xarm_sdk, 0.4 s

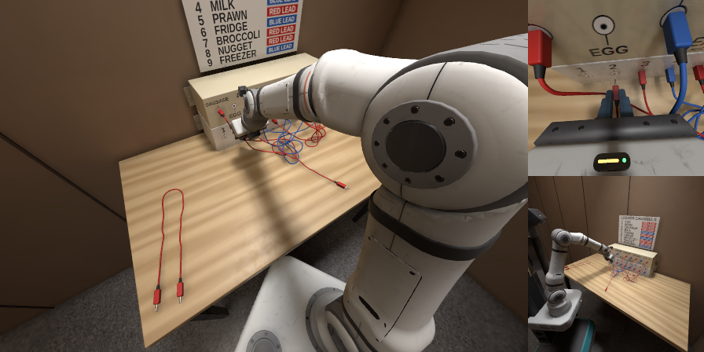R 424 476 75, 30 49 -82, 84 -54 -1, 11. Base. Head 26 52. Camera -8 183 491, 56 27 -78, 43 -90 0
arm.set_servo_cartesian([424.3, 475.8, 75.2, -179.2, -35.0, 56.8])
arm.set_gripper_position(83)
base.move(0.0, 0.0, 0.0)
head.move(25.8, 51.7)

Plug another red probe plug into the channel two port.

arm.set_servo_cartesian([427.1, 479.2, 68.6, -179.2, -34.8, 56.6])
arm.set_gripper_position(0)
base.move(0.2, 0.0, 0.0)
head.move(25.7, 51.7)
